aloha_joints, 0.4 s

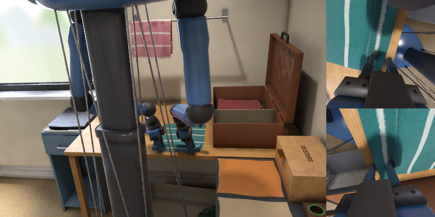R joints -36 -17 93 -15 -81 -63, 284 -138 777, 9 -24 -97, 98 21 3, 36. L joints -45 -18 95 5 -66 -35, 254 19 777, 7 -18 -98, -98 -21 -4, 38. Torso joints 798. Base. Camera -895 -507 1516, 85 37 -38, 37 -93 -8
[-0.782, -0.317, 1.651, 0.083, -1.155, -0.609, 0.40, -0.622, -0.301, 1.629, -0.254, -1.410, -1.107, 0.39, 0.798, 0.000, 0.000, 0.000]

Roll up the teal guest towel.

[-0.782, -0.316, 1.647, 0.082, -1.151, -0.609, 0.37, -0.620, -0.302, 1.627, -0.255, -1.405, -1.107, 0.36, 0.798, 0.000, 0.000, 0.000]
